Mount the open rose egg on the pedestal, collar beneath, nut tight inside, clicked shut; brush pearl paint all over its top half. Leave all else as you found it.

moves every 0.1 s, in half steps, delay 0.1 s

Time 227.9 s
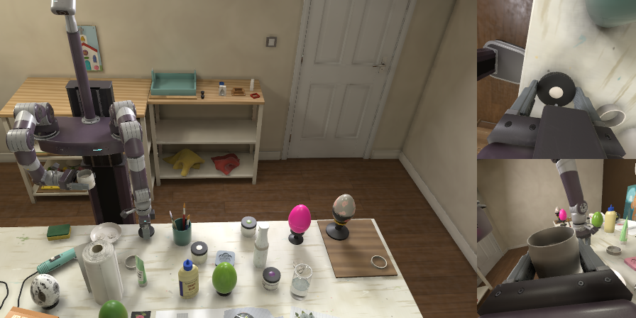C537 R345798598600501494494500400073e289731581 L408845568500600500521500402072e398722592

L450402525504492500500
L437400531506492501500
L429404534506490501500
L425408536506490501500
L424412537506492501500
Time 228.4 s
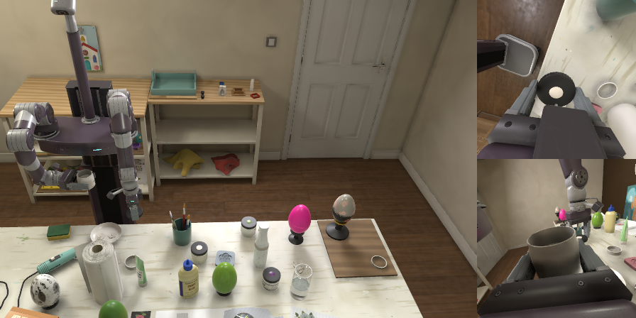C537 R345798598600501494494500400073e289731581 L394819574501600503529502404072e386698601

L420416539504492500500
L419418540503490501500
L417420541501490502500
L413424542499490503500
L409426544499490503500
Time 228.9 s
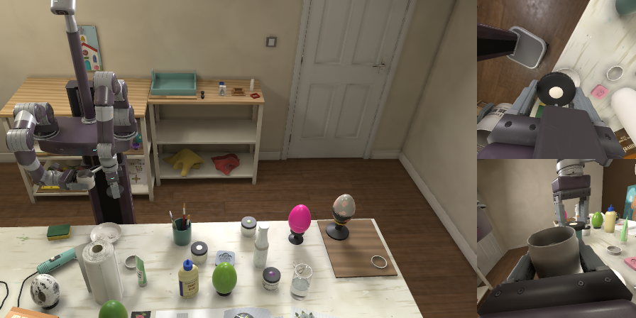C537 R345798598600501494494500400073e289731581 L373796584502600504537503407072e371679618

L408434542500492504500
L402444544499492506500
L398456544498490504500
L407482540498488504500
L424506534498490501500
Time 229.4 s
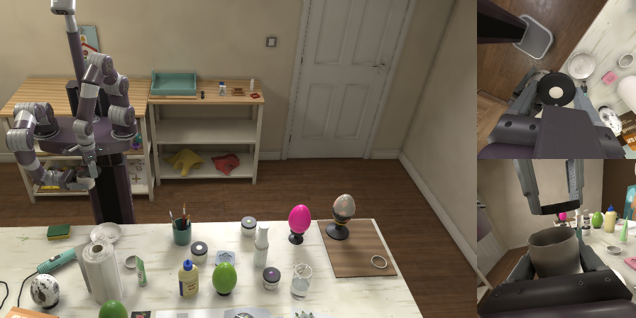C537 R345798598600501494494500400073e289731581 L347780595500600501545501411072e362670638

L456522521498494501500
L485528507
L498520501
hold
hold
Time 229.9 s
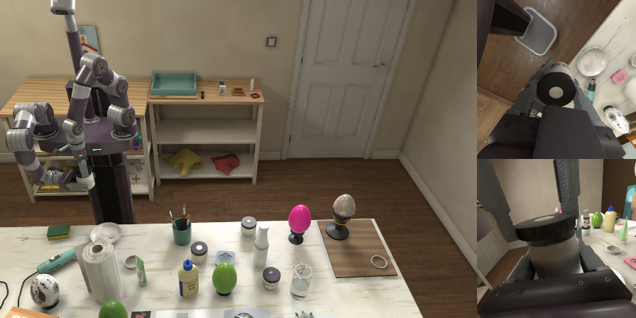C537 R344798598600501494494500400073e289731581 L337785599500600500549500413072e357671636

L499498506
L499500503
L504504500
L507508496
L505510497
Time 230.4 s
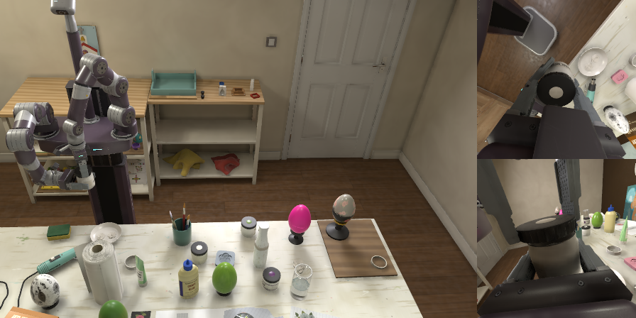C537 R345798598600501494494500400073e289731581 L337785599500600500549500413072e357672636

L501512502
L500512504
L500510504
hold
hold
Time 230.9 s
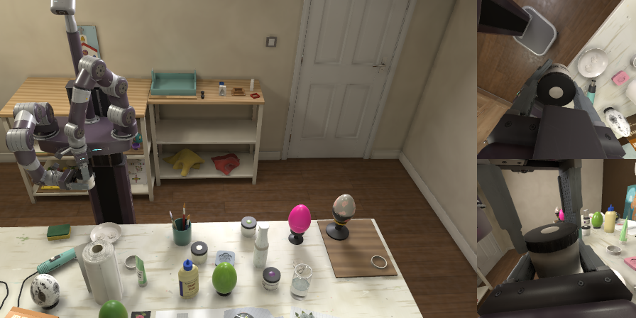C537 R344798598600501494494500400073e289731581 L338789599500600500549500413072e356673633

L501502502500546500500
L501502502500594500500
L499500503500610500500
L499500503499612498500
L499502503499614498500
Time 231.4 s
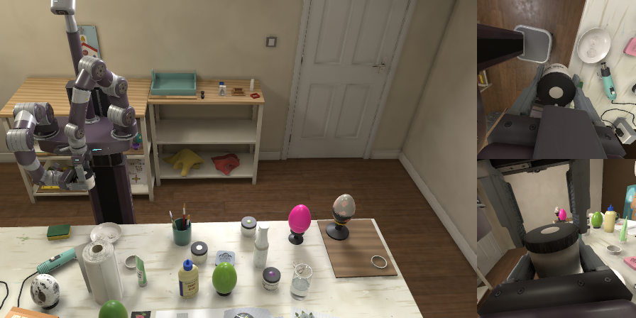C537 R345798598600501494494500400073e289731581 L338789598500600500496500400072e356673633

L499502503500612500500
L500502500500612500500
L500502500500612500500
L499502503497612499500
L499502503497610499500
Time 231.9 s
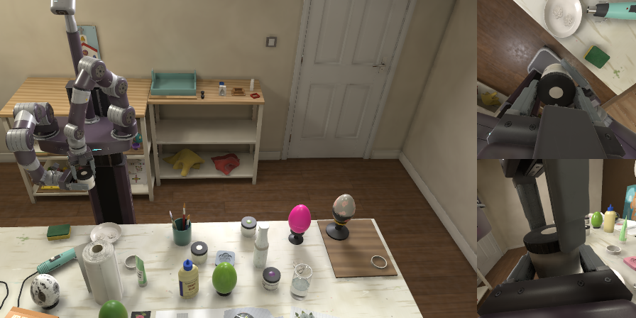C537 R344798598600501494494500400073e289731581 L338789598500600501410500455072e356673632

L499502503500610500500
L499502503500612500500
L499502503498612501500
L499502503498610501500
L499502503498610501500
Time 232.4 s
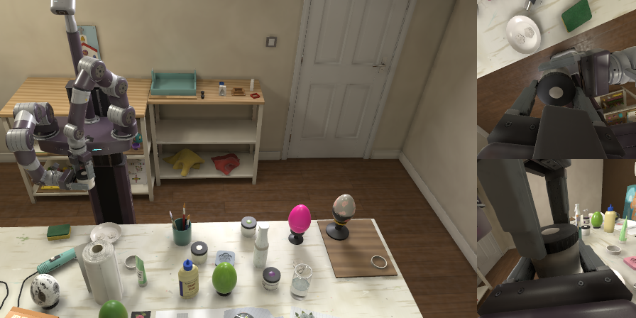C537 R344798598600502494494499400073e289731581 L338789598500600501418500557072e356674633

L499502503498612501500
L499502503497612499500
L499502503499610498500
L499502503500610500500
L499502503500612500500
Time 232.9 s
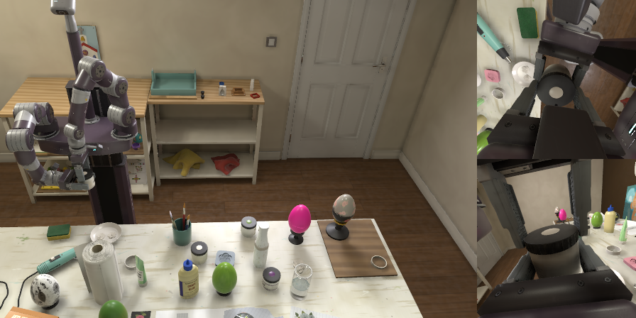C537 R344798598600501494494499400073e289731581 L338790599501600500509500600072e356674633

L499502503498612501500
L499502503498610501500
R502496503500498500500 L499502503500612500500
L499502503500606500500
L499502503500570500500
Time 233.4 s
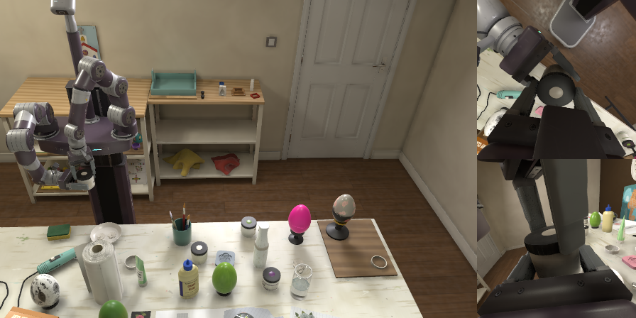C537 R344798597600501492492500400074e289731581 L338790598500600500591500543072e356674633

hold
R504496502499494498490
R505496504499494498490
R505498504498494501490
hold
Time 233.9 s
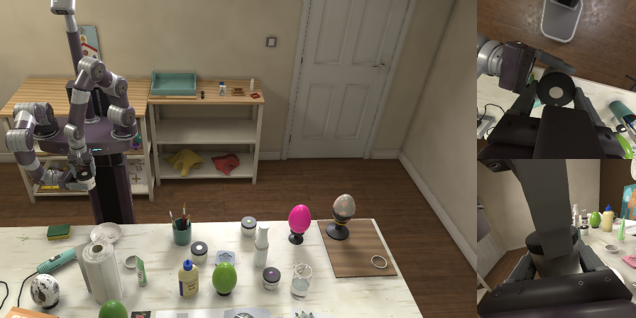C537 R344798598600501492492501400072e289731581 L338790598502600500599498515072e356674633

hold
R505496504499494498522 L498498504500502504500
R502496503 L498498504500500504500
R493498504
R479500504
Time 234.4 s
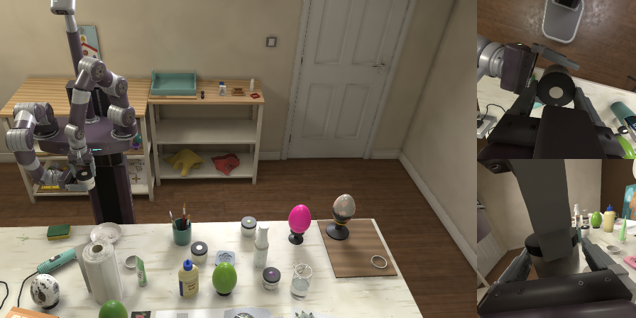C537 R344798598600501494494500400094e289731581 L338790599500600500599500515072e356674633

R458500505 L499498503
R439498505
R432498505498500501500
R435500506 L499498503499498498500
R452500507 L507500500499492498500
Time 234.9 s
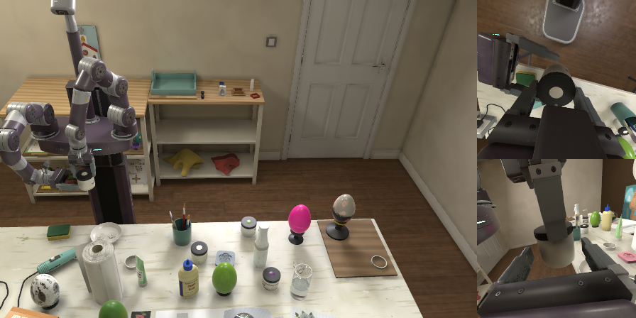C537 R332797598600501494494500400094e271731580 L338790599499600500599501515072e356674633

R472498504 L517502496500484500500
R489498502 L530510488500470500500
L545516481500454500500
R502500503 L561522473500438500500
L576528466500424500500
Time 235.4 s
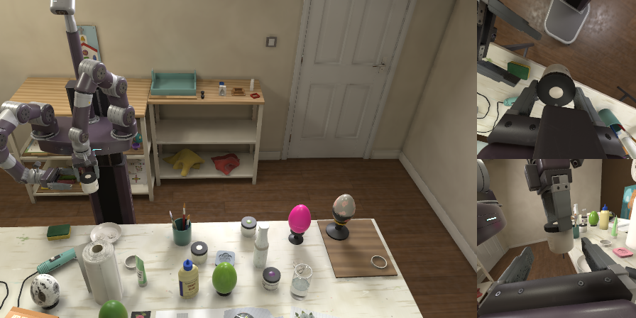C537 R324797599600501494494500400094e261731581 L344793596500600500593500538072e358675629

L590534462500412500500
L597538459499404498500
L599540458499402498500
L599540458499402498500
R501498502 L602540459499402498500
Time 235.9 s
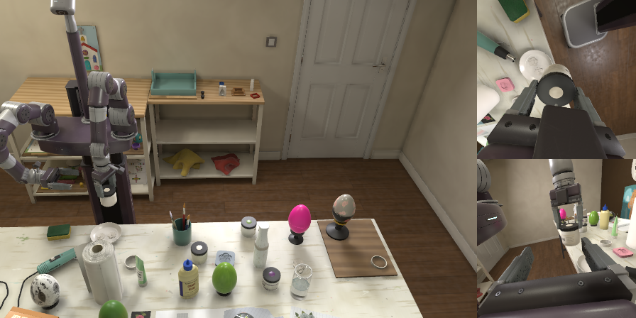C537 R324797599600501494494500400094e261731581 L367803585499600500534500594072e369683616

L600542460499404498500
L598544461499402498500
L597544462499404498500
L590544466499410498500
L579546471499414498500
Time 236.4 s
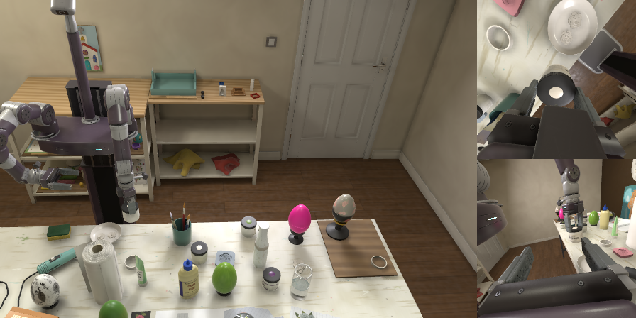C537 R325797599600501494494500400094e261731581 L394816573499600500445499584072e386696604

L559546477499430498500
L538546485499448498500
L519552493499468498500
L506554498
L501540502
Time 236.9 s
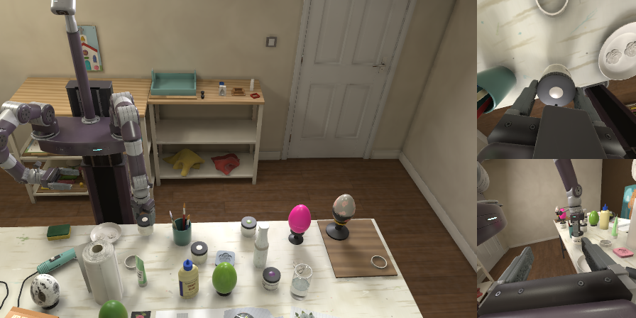C537 R325797599600501494494500400094e261731581 L408830567500600500408500540072e396710597

L499524503
L498508501
L498500504500498500500
hold
hold
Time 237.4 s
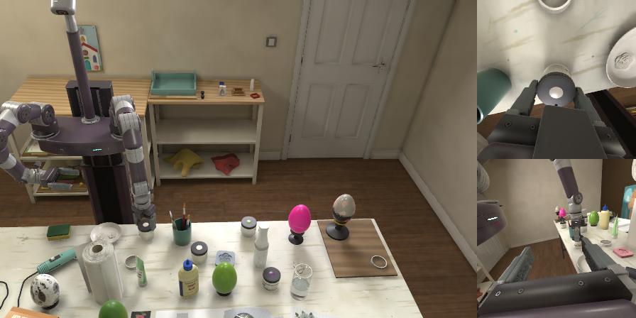C537 R325797599600501494494500400094e261731581 L408837567500600500408500539072e397716595

hold
hold
hold
R500500500
hold
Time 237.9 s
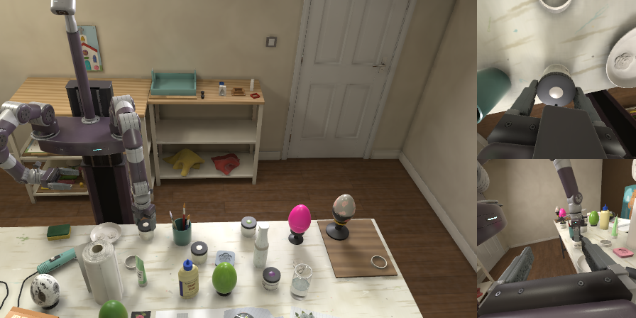C537 R325797599600501494494500400094e261731581 L408837567500600500408500538072e397716595

hold
hold
L498500501500500500516
hold
hold
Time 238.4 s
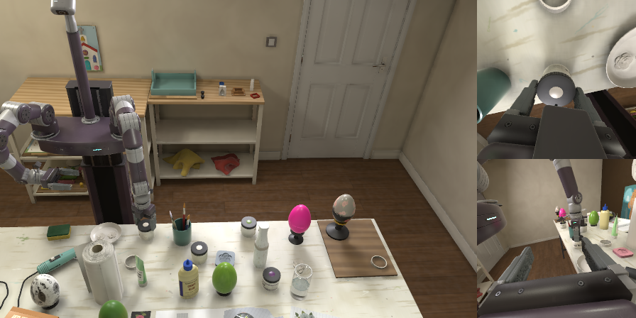C537 R325798599600501494494500400094e261731581 L408837568500600501408500538086e397716595

hold
R499498503 L501490502
L501476502
L499454506
L495432508
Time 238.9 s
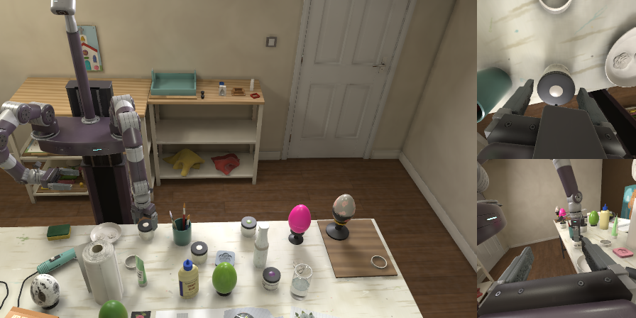C537 R325798599600501494494500400094e261731581 L408835567500600500408500538088e397714596

L491420523
L482420542
L476422556
L475426561
L480438553
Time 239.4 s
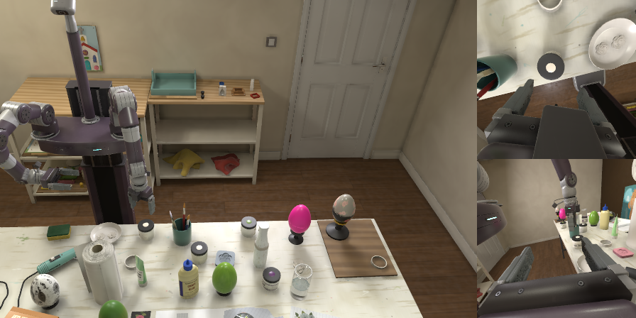C537 R325798599600501494494500400094e261731581 L405815575501600500408501538088e392695606

L486458537
L491476520
hold
L499498503
hold
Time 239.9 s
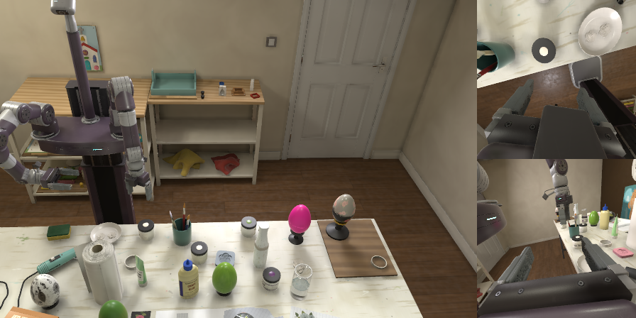C537 R325798599600501494494500400094e261731581 L402805583500600500408500538088e389686615

hold
hold
hold
hold
hold
